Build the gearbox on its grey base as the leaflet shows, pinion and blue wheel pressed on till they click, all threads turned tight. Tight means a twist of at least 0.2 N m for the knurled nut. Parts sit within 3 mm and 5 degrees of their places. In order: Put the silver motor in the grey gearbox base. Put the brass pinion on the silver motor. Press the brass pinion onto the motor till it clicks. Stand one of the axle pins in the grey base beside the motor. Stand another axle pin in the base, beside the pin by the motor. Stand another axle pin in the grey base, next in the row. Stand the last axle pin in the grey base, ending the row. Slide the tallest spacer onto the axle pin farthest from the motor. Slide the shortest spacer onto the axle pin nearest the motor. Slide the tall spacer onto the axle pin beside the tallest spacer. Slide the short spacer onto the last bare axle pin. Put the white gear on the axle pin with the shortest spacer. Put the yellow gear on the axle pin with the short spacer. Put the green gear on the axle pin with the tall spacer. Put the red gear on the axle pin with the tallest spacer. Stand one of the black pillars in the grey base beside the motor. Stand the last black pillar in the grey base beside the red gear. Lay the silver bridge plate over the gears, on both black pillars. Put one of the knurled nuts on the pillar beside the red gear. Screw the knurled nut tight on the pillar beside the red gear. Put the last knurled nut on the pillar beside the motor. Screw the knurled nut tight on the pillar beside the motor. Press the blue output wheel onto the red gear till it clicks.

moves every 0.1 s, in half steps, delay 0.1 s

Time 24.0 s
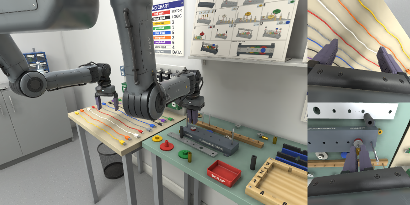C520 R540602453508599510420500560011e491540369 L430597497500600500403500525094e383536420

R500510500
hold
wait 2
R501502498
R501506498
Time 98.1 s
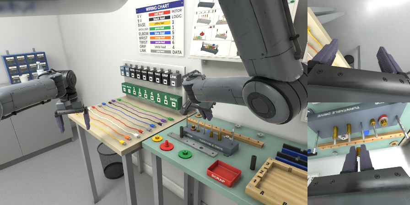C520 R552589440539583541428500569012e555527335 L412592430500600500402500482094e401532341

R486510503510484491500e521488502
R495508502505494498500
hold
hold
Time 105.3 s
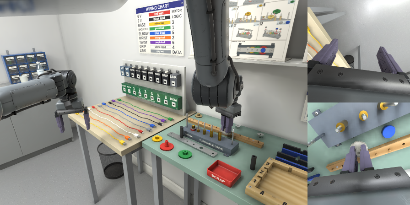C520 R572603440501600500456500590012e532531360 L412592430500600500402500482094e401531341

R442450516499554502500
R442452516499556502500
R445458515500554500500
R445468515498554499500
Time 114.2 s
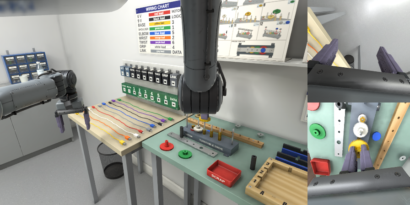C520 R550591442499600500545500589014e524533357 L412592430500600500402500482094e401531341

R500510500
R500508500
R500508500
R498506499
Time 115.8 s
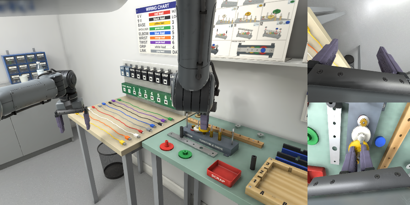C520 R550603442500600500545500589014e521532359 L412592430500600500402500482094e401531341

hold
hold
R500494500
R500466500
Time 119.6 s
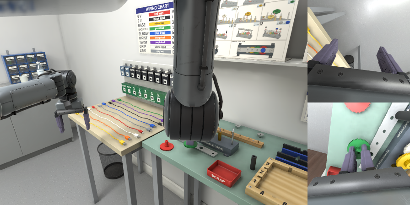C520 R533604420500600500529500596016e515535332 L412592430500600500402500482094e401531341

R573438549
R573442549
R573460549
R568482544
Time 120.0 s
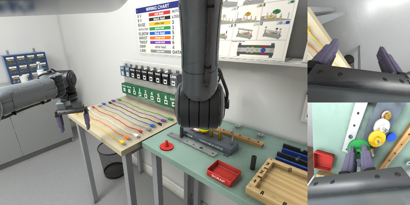C520 R549591431500600500529500596016e521535344 L412592430500600500402500482094e401531341

R541494527
R513498510
hold
hold
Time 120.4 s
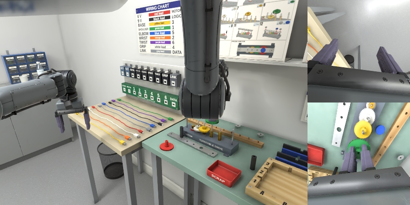C520 R556590436500600500529500596016e525534352 L412592430500600500402500482094e401531341

R501510498
R501518498
R499516497
R500510500
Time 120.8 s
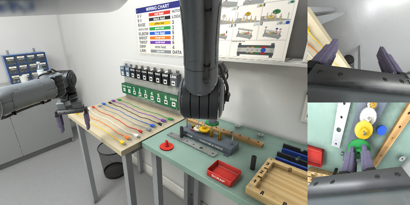C520 R557592435500600500529500596016e524534352 L412592430500600500402500482094e401531341

R500510500
R500510500
hold
hold
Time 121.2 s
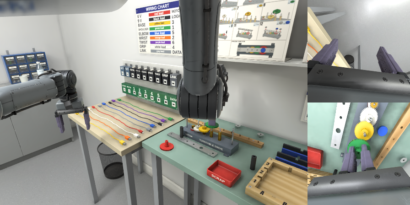C520 R556595435500600500529500596016e524534352 L412592430500600500402500482094e401531341

hold
R500520500
R499538502
R497530501
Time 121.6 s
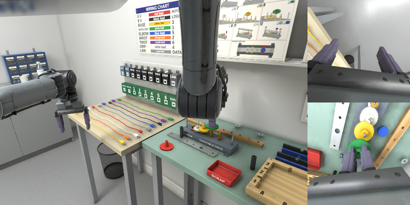C520 R557598435500600499529501596016e523534352 L412592430500600500402500482094e401531341

R499514502500500500510
hold
hold
hold
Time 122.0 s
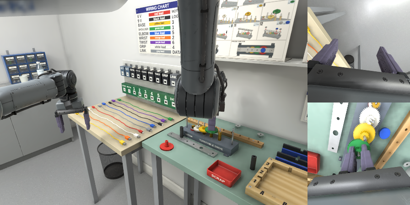C520 R556601436500600500529501596020e523534354 L412592430500600500402500482094e401531341

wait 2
R500498500
R498484499
R498470499500500500506
R496464499500498500500
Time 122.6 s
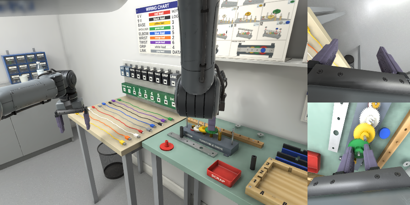C520 R556599436500600499529501596026e523534353 L412592430500600500402500482094e401531341

R487468499500496500500
R457480496500486500500
R426492492500478500500
R409506490500474500500
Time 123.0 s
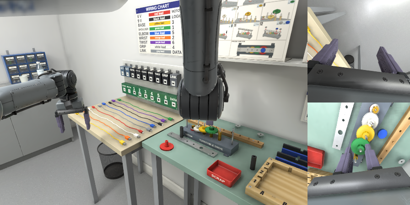C520 R550592435500600500521500598032e522534348 L412592431500600500402500482094e401531341

R409520492500472500500
R410526492500472500500
R413526491500472500500
R413526491500474500500
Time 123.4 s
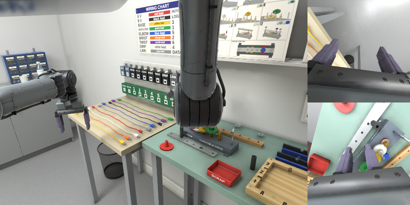C520 R532596433500600500503500600032e520535344 L412592430500600500402500482094e401531341

R413528491499474502500
R415534492499474502500
R425536494502478501500
R457522496502486501500
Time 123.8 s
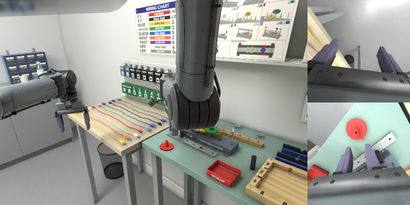C520 R513602432500600499483501599032e517535343 L412592430500600500402500482094e401531341

R486508497
hold
hold
R499512497
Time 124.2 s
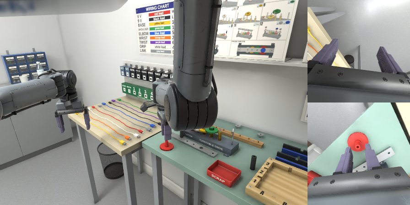C520 R507605431500600500477500597032e516535343 L412592430500600500402500482094e401531341

R500526496
R500534496
R501534498e500500506
R500524500
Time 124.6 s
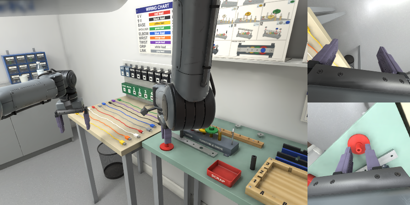C520 R507610430500600500477500597032e515535343 L412592430500600500402500482094e401531341

R502512501
hold
hold
R500500500500500500468
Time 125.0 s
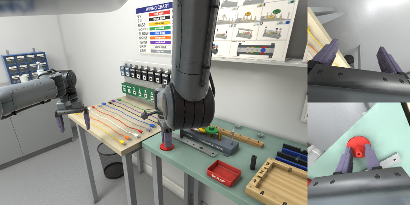C520 R507614430500600500477500597032e515535343 L412592430500600500402500482094e401531341

hold
hold
hold
hold
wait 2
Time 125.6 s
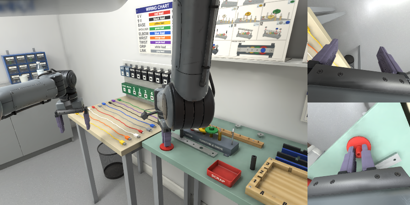C520 R507614430500600500477500597013e515535343 L412592430500600500402500482094e401531341

hold
R500498500
R500488500
R506476500
R533462498500492500500
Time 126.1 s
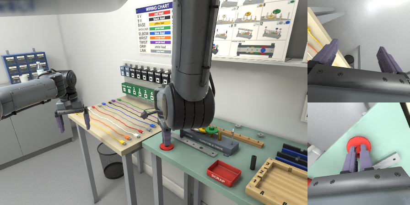C520 R507613430500600500477500597012e515535343 L412592430500600500402500482094e401531341

R564452497500482500500
R582450498498478499500
R589452499498478499500
R589454499500476500500
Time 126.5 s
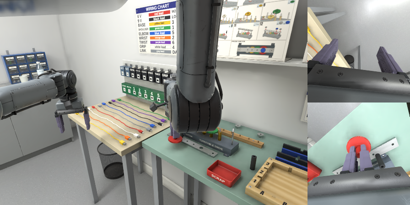C520 R521602430500600500464500593012e519535340 L412592430500600500402500482094e401531341

R588456496500476500500
R587456498500476500500
R589458499498476499500
R593464498498476499500
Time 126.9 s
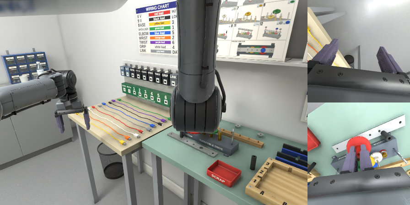C520 R538593429500600500450499586012e519535341 L412592430500600500402500482094e401531341

R595472499500476500500
R585488497500478500500
R567502499500482500500
R537504500501490498500
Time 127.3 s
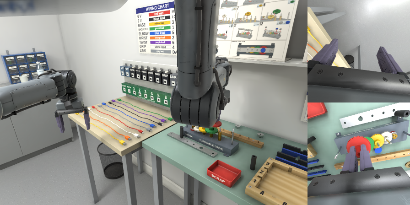C520 R558587428499600500435500576012e520535347 L412592431500600500402500482094e401531341

R511502500
hold
hold
R501508498
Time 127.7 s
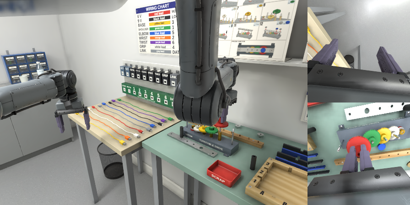C520 R563588428500600500431500573012e522535348 L411592430500600500402500482094e401531341

R501518498
R501518498
R500510500
R500508500
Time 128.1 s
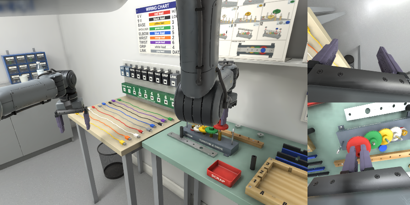C520 R563591428500600500431500573012e522535347 L412592430500600500402500482094e401531341

R500510500
hold
hold
hold
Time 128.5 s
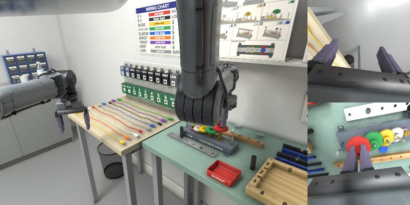C520 R563592428500600500432500573012e523535347 L412592430500600500402500482094e401531341

R499510502
R499520502
R500520500
R500512500500500500510
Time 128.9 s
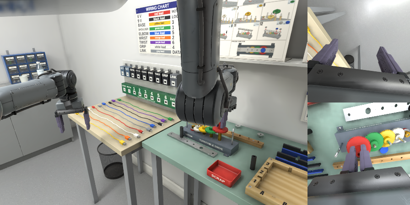C520 R563595428500600500432500573012e523535347 L412592430500600500402500482094e401531341

hold
hold
hold
R500500500
